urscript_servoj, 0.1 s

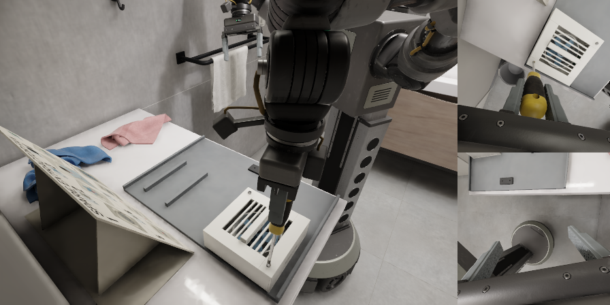R joints 130 46 -88 144 -60 26 -20, 355 -152 273, 14 41 -90, 70 -68 -21, 110. L joints 132 33 -147 72 -73 42 -109, 581 456 232, 0 -1 -100, -72 -69 1, 31. Torso joints 702. Base. Camera 758 675 527, -32 -74 -59, -92 39 0
servoj([2.2629, 0.8070, -1.5389, 2.5067, -1.0417, 0.4470, -0.3463]) # right
rq_move(0) # right
servoj([2.3120, 0.5814, -2.5571, 1.2566, -1.2746, 0.7306, -1.8996]) # left
rq_move(182) # left
set_torso([0.702])
set_base([0.000, 0.000, 0.0000])

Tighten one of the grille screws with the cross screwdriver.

servoj([2.2610, 0.8059, -1.5403, 2.5045, -1.0422, 0.4455, -0.3489]) # right
servoj([2.2725, 0.5997, -2.4560, 1.2165, -1.3792, 0.6769, -1.4402]) # left
rq_move(204) # left
set_base([0.000, 0.000, -0.0001])
